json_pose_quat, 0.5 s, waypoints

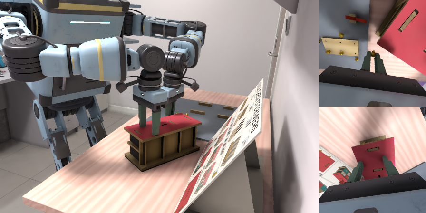R 540 -59 117, 0 0 -100, -99 16 0, 57. L 463 121 79, -5 0 -100, 19 -98 -1, 12. Base. Camera 1037 -539 426, -65 68 -33, 72 70 3
{"right": {"position": [0.540, -0.059, 0.117], "rotation": [0.001, -0.649, 0.761, 0.000], "gripper": 0.057}, "left": {"position": [0.463, 0.121, 0.079], "rotation": [0.001, -0.995, -0.095, 0.025], "gripper": 0.012}, "base": [0.000, 0.000, 0.000]}

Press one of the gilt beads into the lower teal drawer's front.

{"right": {"position": [0.539, -0.060, 0.113], "rotation": [0.002, -0.649, 0.761, -0.001]}, "left": {"position": [0.448, 0.023, 0.067], "rotation": [0.000, -0.958, 0.012, -0.287], "gripper": 0.000}}
